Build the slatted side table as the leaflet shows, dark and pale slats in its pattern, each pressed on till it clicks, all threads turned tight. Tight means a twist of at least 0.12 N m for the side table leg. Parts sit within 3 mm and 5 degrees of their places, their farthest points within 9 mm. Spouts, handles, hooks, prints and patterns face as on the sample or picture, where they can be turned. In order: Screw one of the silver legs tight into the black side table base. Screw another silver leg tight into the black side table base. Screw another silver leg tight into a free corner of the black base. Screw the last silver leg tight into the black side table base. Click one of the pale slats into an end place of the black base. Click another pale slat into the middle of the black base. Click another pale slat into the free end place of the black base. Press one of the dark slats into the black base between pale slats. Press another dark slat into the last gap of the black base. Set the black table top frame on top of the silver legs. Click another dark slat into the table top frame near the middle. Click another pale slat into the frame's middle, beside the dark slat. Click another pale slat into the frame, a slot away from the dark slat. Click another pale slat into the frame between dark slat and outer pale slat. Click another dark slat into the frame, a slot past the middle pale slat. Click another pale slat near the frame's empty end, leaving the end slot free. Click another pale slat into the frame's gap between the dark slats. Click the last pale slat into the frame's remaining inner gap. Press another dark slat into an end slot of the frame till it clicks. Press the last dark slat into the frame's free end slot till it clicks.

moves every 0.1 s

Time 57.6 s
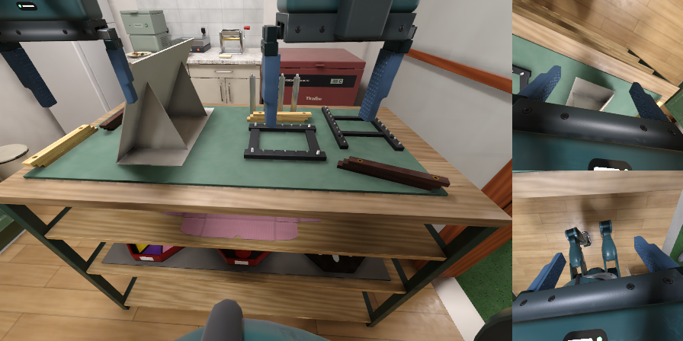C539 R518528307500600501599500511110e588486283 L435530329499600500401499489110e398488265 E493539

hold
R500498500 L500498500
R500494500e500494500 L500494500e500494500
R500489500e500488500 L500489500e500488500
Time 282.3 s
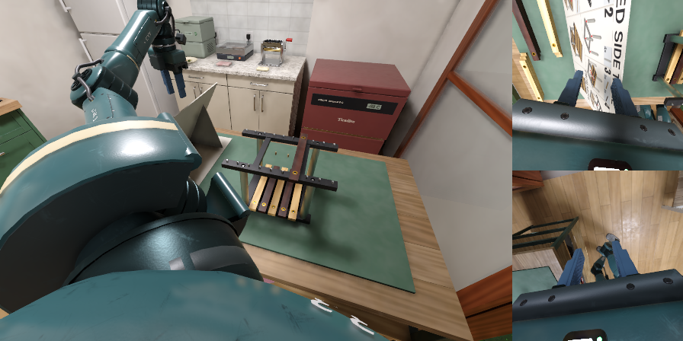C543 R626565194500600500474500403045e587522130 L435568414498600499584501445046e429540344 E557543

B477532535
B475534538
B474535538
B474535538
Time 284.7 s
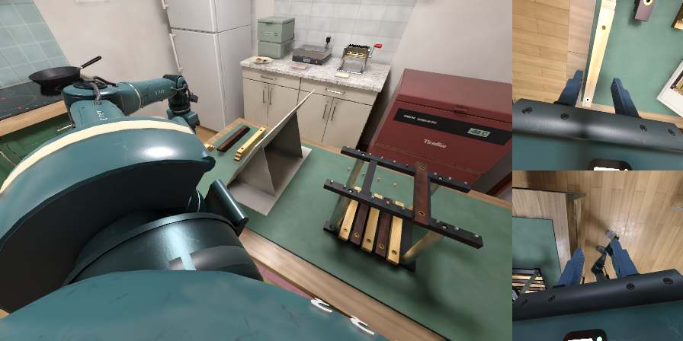C543 R626565194500600500474500403045e587522130 L435616413498600499583501445046e424544341 E557543

L500505500
hold
hold
L499510501500500500488
L499521502
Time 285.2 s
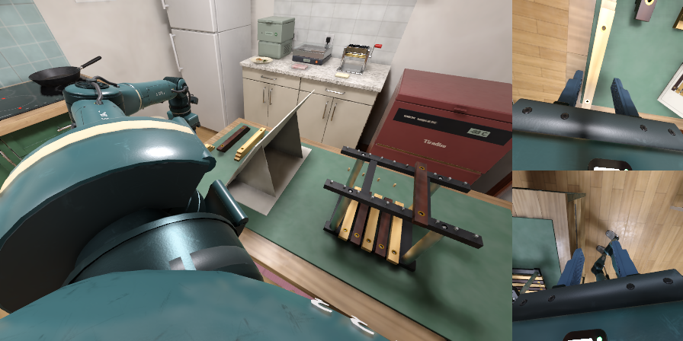C543 R626565194500600500474500403045e587522130 L434618413498600500583501445045e425544342 E557543

L499529502
L499530503500499500500
L498527502
L499520501
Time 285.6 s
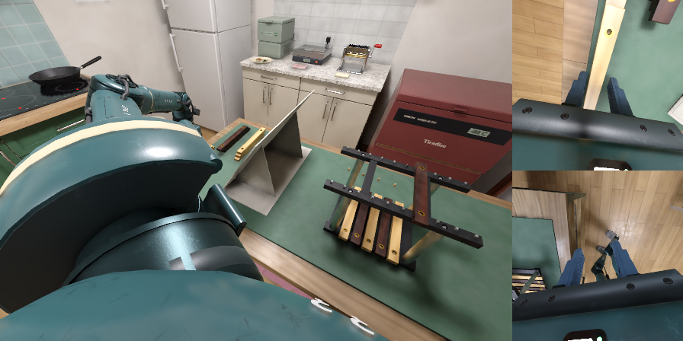C543 R626565194500600500474500403045e587522130 L434630414498600499584501445034e432543346 E557543

L499511500
hold
hold
hold
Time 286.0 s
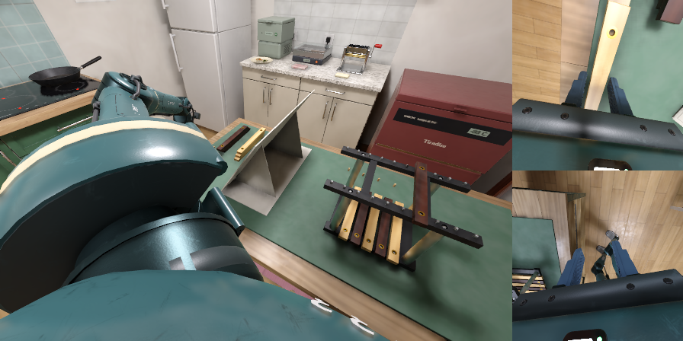C543 R626565194500600500474500403045e587522130 L434633414498600499584501445034e434543348 E557543

hold
hold
L502500500
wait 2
L500500500
hold
L500500500500500500466
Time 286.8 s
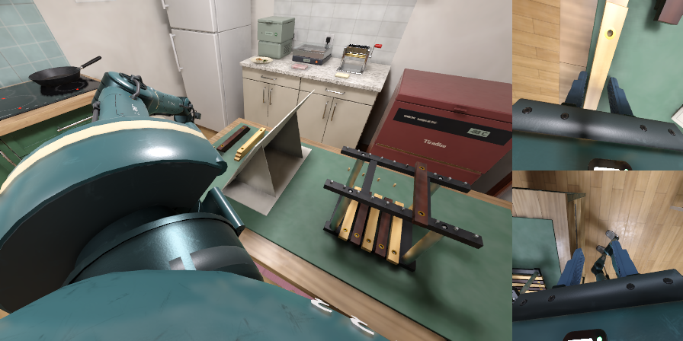C543 R626565194500600500474500403045e587522130 L434633414498600499584501445034e434543348 E557543

hold
hold
hold
hold
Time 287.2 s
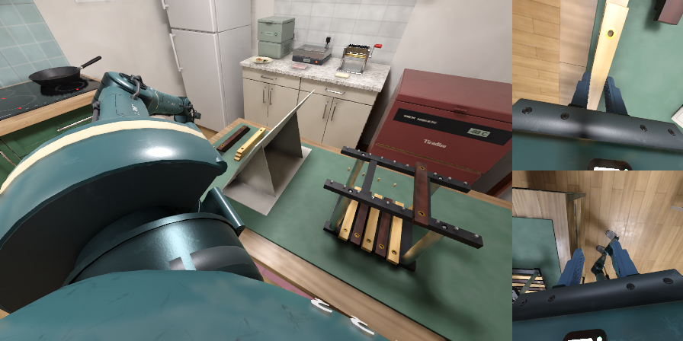C543 R626565194500600500474500403045e587522130 L434633414498600499584501445023e434543348 E557543

hold
L503487498
L509472495
Re500500500 L522462489e473498482
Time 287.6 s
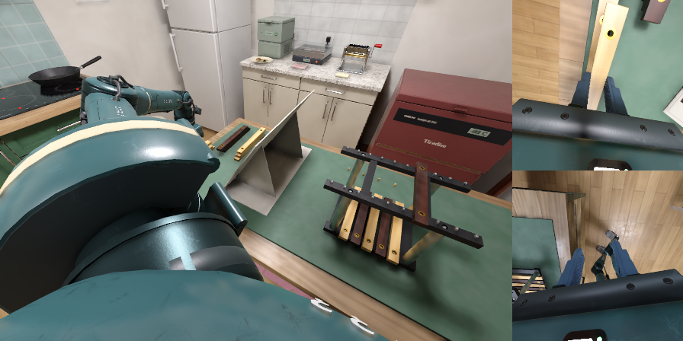C543 R626565194500600500474500403045e587522130 L437625412499600500584501445023e429543344 E557543

L535458483
L543458480
L547460479
L548461478
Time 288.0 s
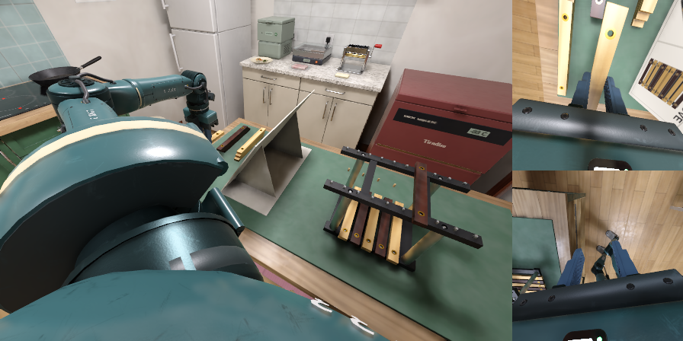C543 R626565194500600500474500403045e587522130 L452610405498600501584502446023e421542339 E557543

L548461478
L549461478
L548462478499500500500
L548462478
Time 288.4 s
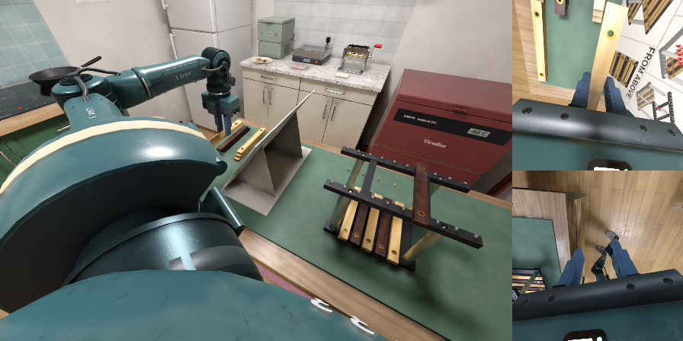C543 R626565194500600500474500403045e587522130 L475591395498600501584502446023e423541340 E557543

L548461477
L547461478
L547461478
L547462478
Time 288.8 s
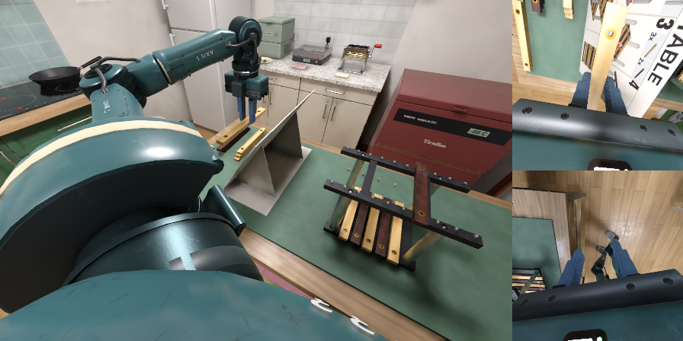C543 R626565194500600500474500403045e587522130 L495575385498600500584502446023e432539347 E557543

L548464478
L549473478500500500500e536486515
L550484477e535484513
L554495475
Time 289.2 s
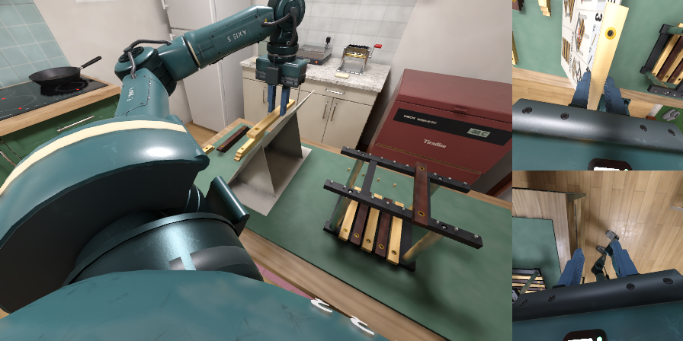C543 R626565194500600500474500403045e587522130 L516565376498600501584502446023e447533353 E557543

L556504474
L558510473
L558513474
L558514474
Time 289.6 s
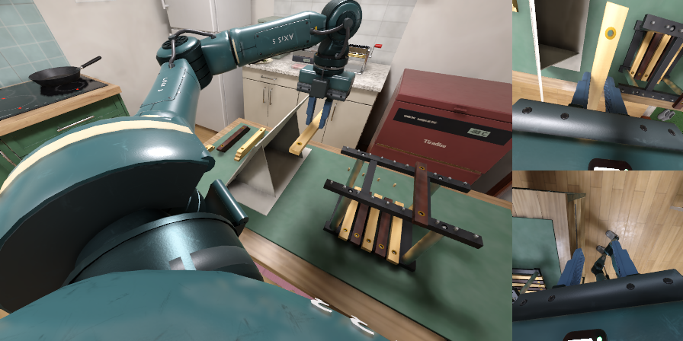C543 R626565194500600500474500403045e587522130 L541569364498600501584502446023e466530357 E557543

L558515473
L558515473
L558514474
L558514474e554498488
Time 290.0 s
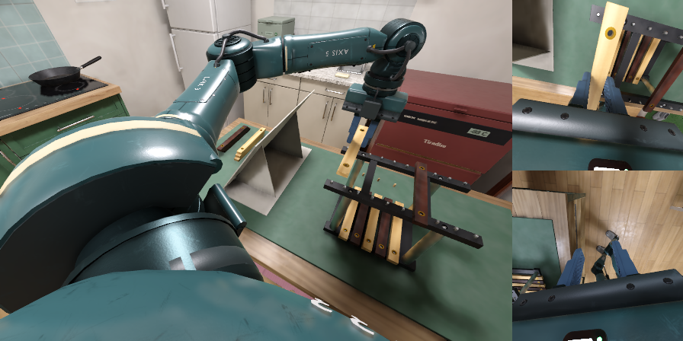C543 R626565194500600500474500403045e587522130 L565576353498600500584502446023e489529355 E557543

L557514474
L557514474501499500500
L555514475
L545511480
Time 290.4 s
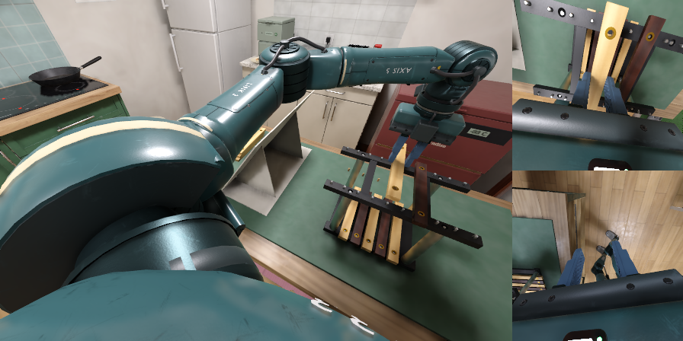C543 R626565194500600500474500403045e587522130 L588582341498600501585502447023e512530346 E557543

L533508486500500499500
L517504493
hold
L500500501
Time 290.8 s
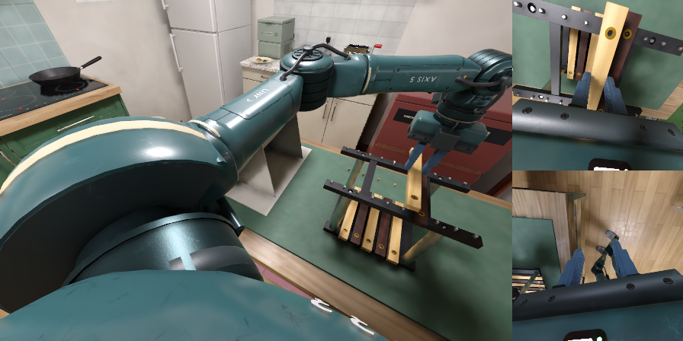C543 R626565194500600500474500403045e587522130 L595584338499600501585502447023e521531340 E557543

hold
L500501501
L500508502
L499516503
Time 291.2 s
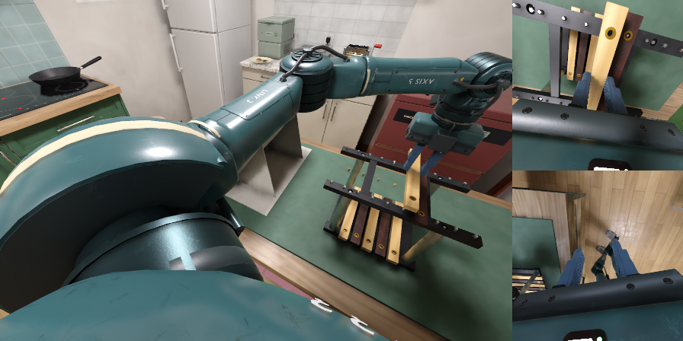C543 R626565194500600500474500403045e587522130 L595586339499600501585502447023e520532341 E557543

L499517503500500499500
L500513501
L500509500
L500508499
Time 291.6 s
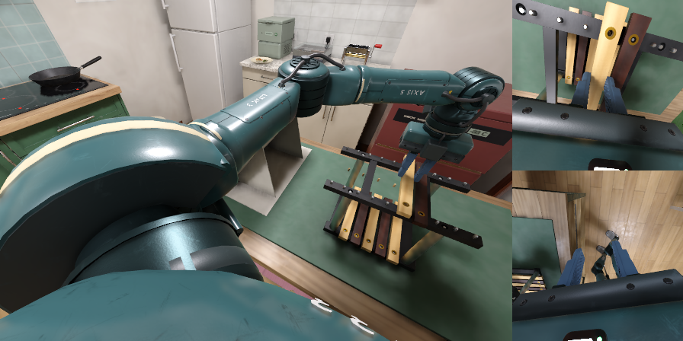C543 R626565194500600500474500403045e587522130 L595591339500600501585501447023e520535341 E557543

L500505500
hold
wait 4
L499500500
hold
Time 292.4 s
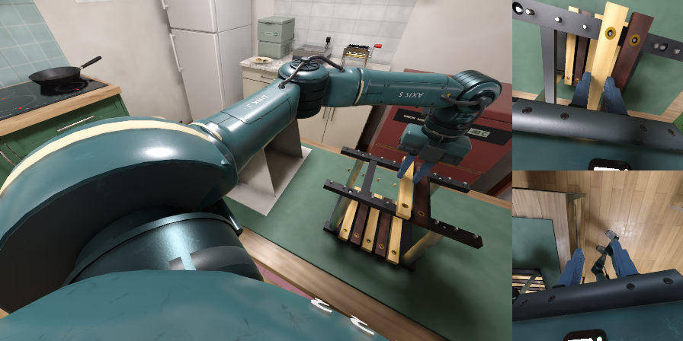C543 R626565194500600500474500403045e587522130 L594592339500600501585501447023e520535341 E557543

hold
hold
L499500500500500501510
L499500501500500501507
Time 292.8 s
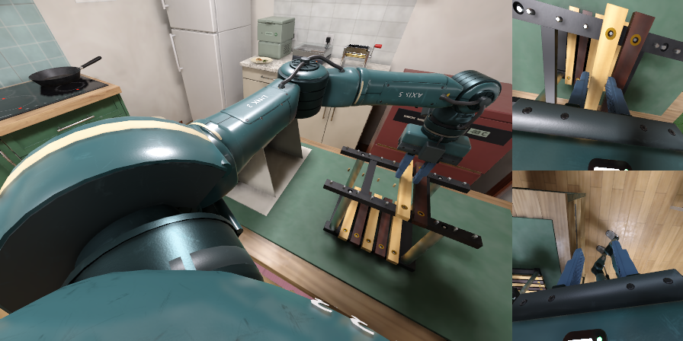C543 R626565194500600500474500403045e587522130 L594592339499600501585501447028e520535341 E557543

hold
hold
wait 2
L498498495
L493496488
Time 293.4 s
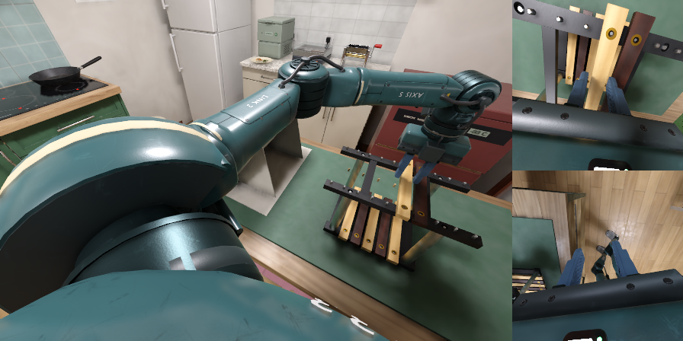C543 R626565194500600500474500403045e587522130 L594592339499600501585501447030e519535341 E557543

L492496487
hold
L499500498
hold
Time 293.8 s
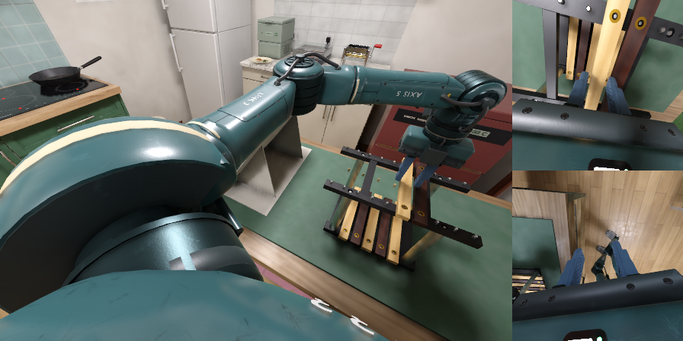C543 R626565194500600500474500403045e587522130 L592591336499600501585501447030e518535343 E557543

hold
L500500500500500500481
hold
hold
hold
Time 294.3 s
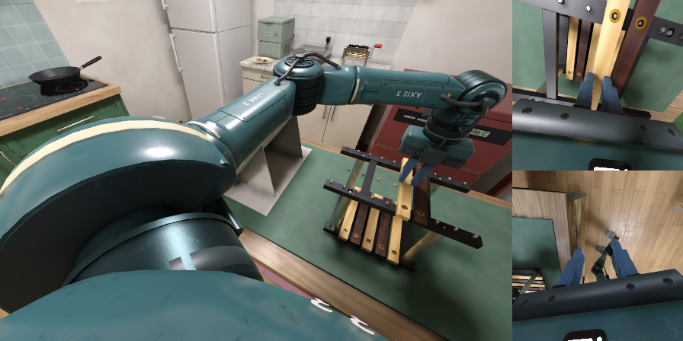C543 R626565194500600500474500403045e587522130 L592591336499600501585501447011e518535343 E557543

L500501500
L500504500
L500506500
L500507500
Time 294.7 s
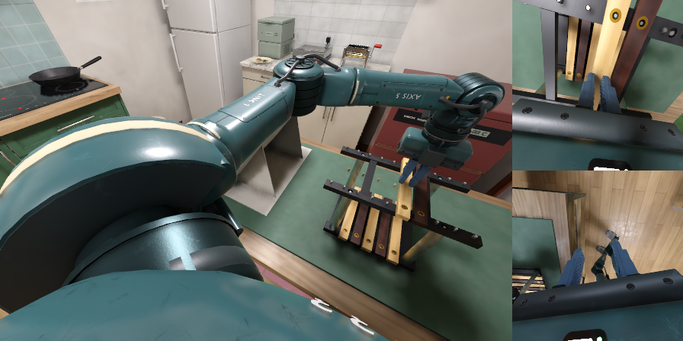C543 R626565194500600500474500403045e587522130 L592592336499600501585501447011e518535343 E557543

L500508500
L500511500
L500514500
L500516500
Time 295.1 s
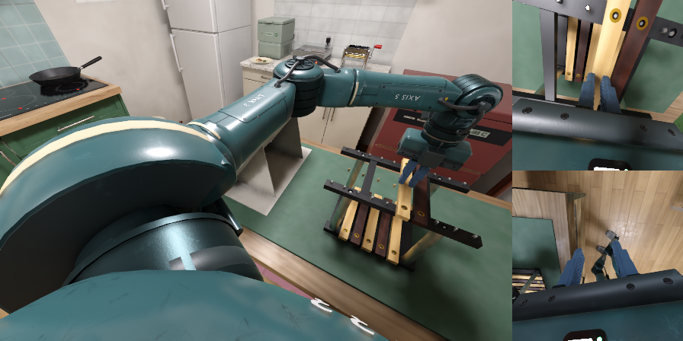C542 R626565194500600500474500403045e588522131 L592592336500600501585501447011e518536343 E557543

L500518500
hold
hold
L498503501500500501535
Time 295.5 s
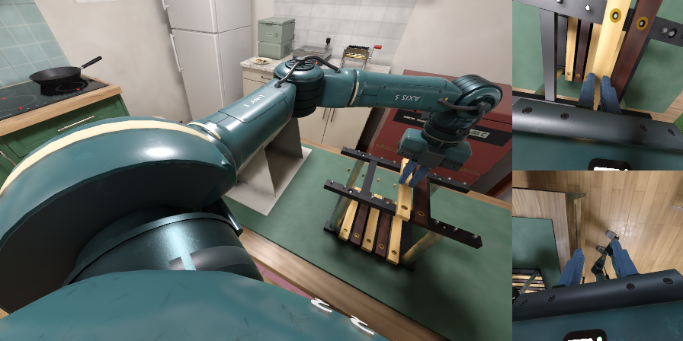C542 R626565194500600500474500403045e588522131 L593592336500600501585501447011e519536343 E557543

L494489503
L480475510
L463467518
L451473524
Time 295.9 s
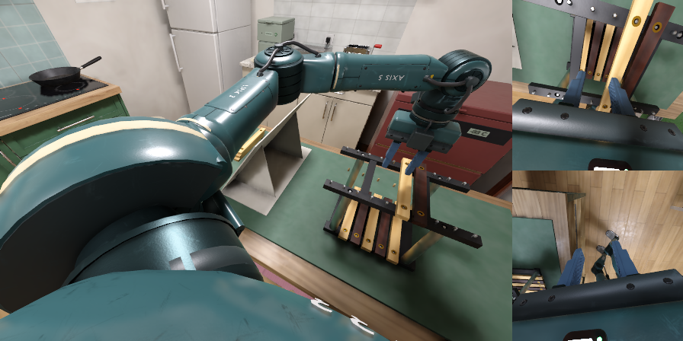C543 R626565194500600500474500403045e587522130 L581583341499600501585501447043e510532348 E557543

L447482528
L446485529
L445485528
L444484528
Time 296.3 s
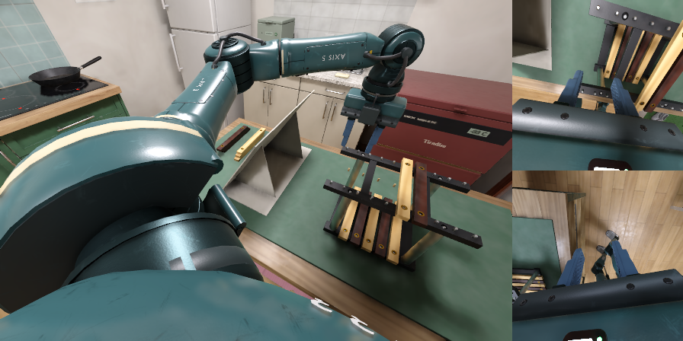C543 R626565194500600500474500403045e587522130 L558576353500600501585501447046e487530356 E557543

L445485528499501501500
L445485528
L445486528
L446487528500500500500
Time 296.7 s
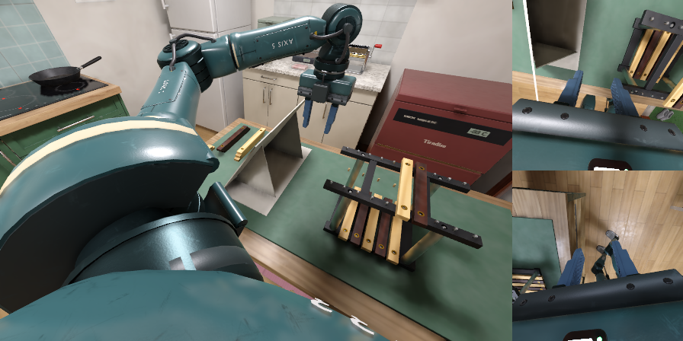C543 R626565194500600500474500403045e587522130 L535569365499600500584501446046e466531357 E557543

L447489527
L447494527
L446498528
L449501526
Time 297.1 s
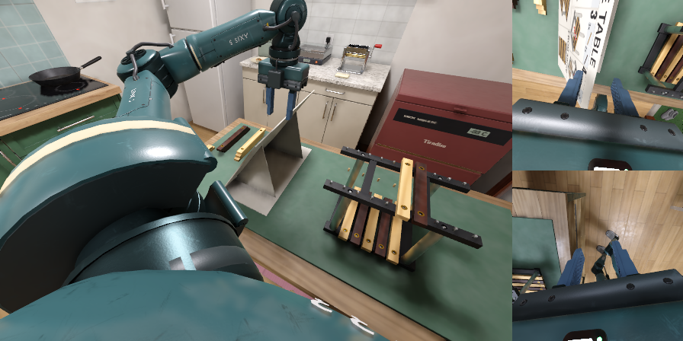C543 R626565194500600500474500403045e587522130 L512567377499600500584501446046e447534354 E557543

L456504523
L460515521
L461527520
L459536521
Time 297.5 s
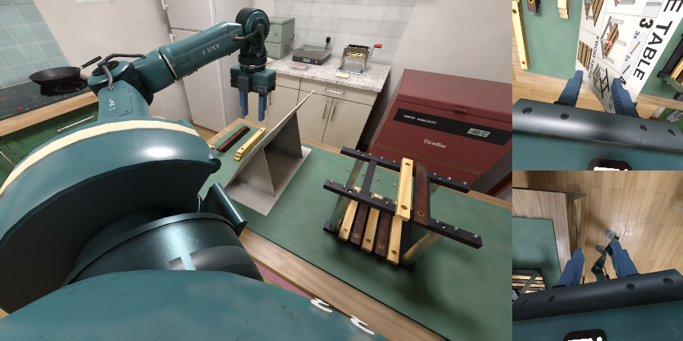C543 R626565194500600500474500403045e587522130 L495575386499600500584501446046e435538348 E557543

L457538522
L455540523e478509485
Re501503501 L456540523e482509487
L456540523
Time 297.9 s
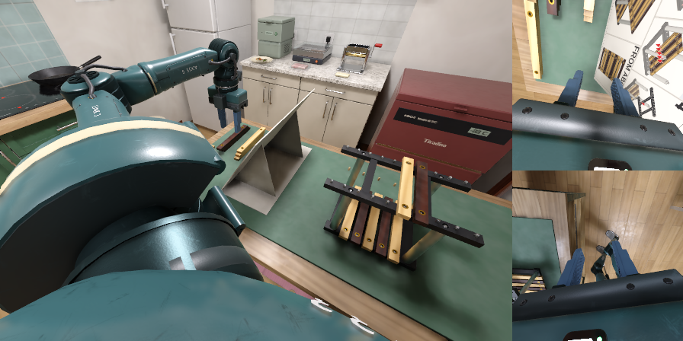C543 R626564194500600500474500403045e587522130 L476591396498600500584501446046e426540343 E557543

L457539523
L455540522500501500500
L455539522
L456539523
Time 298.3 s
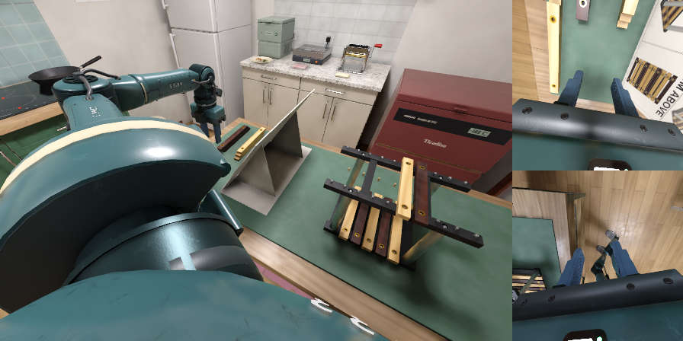C543 R626564194500600500474500403045e587522130 L457608405498600499584501445046e423541340 E557543

L457539523
L457540522
L459539521
L467532517
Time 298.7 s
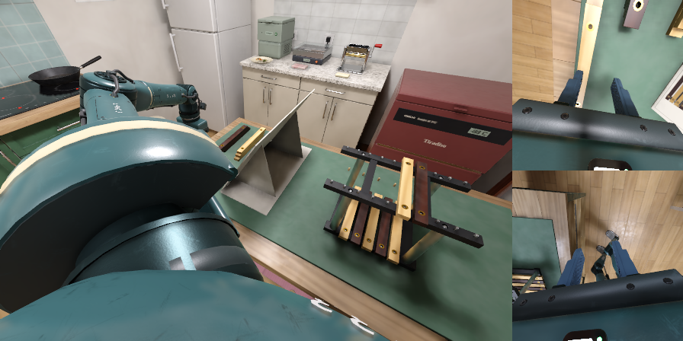C543 R626564194500600500474500403045e587522130 L441622413499600499584500445046e429541345 E557543

L478523513
L489512507
hold
L500501500
hold
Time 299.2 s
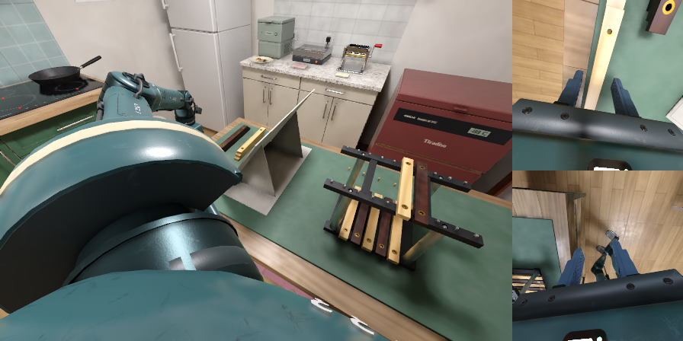C543 R626564194500600500474500403045e587522130 L435628417499600499583501445046e436543349 E557543

hold
hold
hold
L501507500501500500488
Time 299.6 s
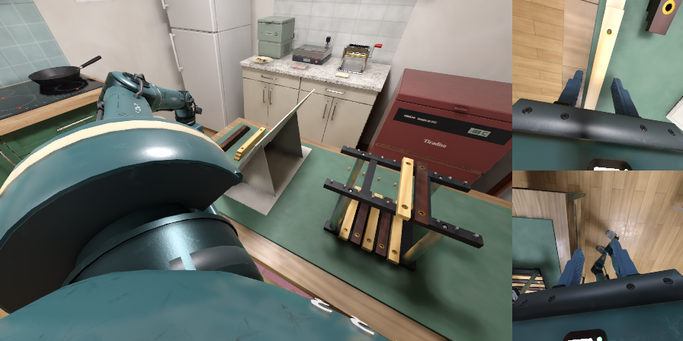C543 R626564194500600500474500403045e587522130 L435629417499600499583501445046e436543349 E557543

L501514499
L501517499
L500515500
L500509500500500501500
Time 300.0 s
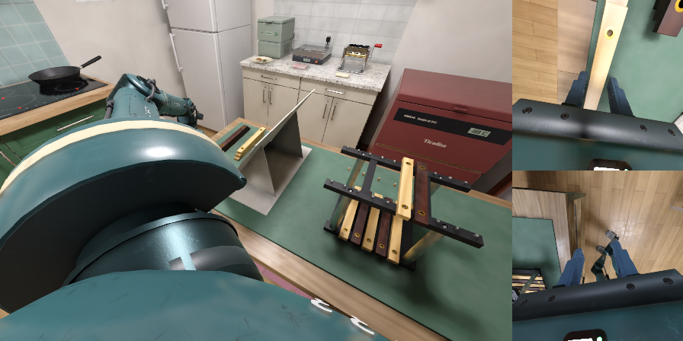C543 R626564194500600500474500403045e587522130 L436635416498600500583501445034e439544350 E557543

hold
hold
hold
hold
L500500500500500500466
